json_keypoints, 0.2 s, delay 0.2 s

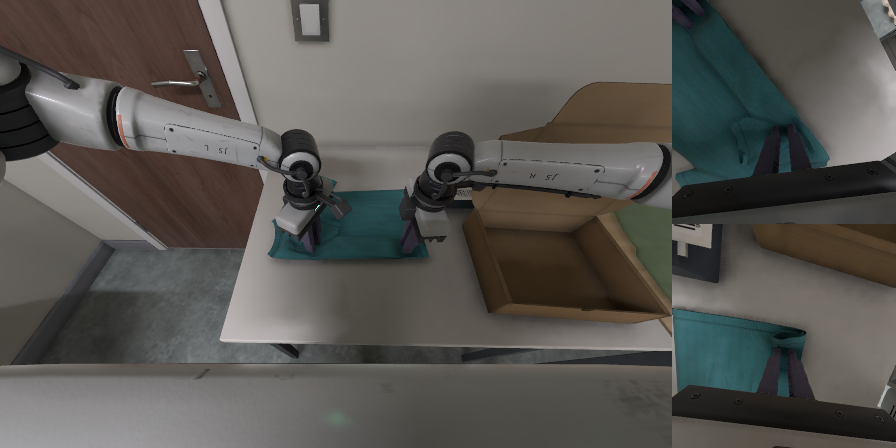R 421 -172 17, 0 0 -100, -100 -4 0, 14. L 424 57 17, 0 0 -100, -87 49 0, 14. Base. Head 0 54. Camera 142 0 493, 58 0 -81, 0 -100 0
{"right": {"points": [420.5, -171.9, 136.5, 437.7, -171.5, 16.6, 404.1, -172.9, 16.5]}, "left": {"points": [424.3, 57.4, 136.9, 409.1, 65.9, 16.9, 439.1, 49.0, 16.9]}, "base": [0.0, 0.0, 0.000], "head": [0.001, 0.949]}

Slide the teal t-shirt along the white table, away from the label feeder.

{"right": {"points": [395.4, -168.5, 135.8, 412.1, -168.3, 15.8, 378.5, -169.5, 15.8]}, "left": {"points": [401.5, 61.7, 135.8, 387.3, 69.8, 15.8, 415.6, 53.6, 15.8]}, "head": [-0.001, 0.947]}
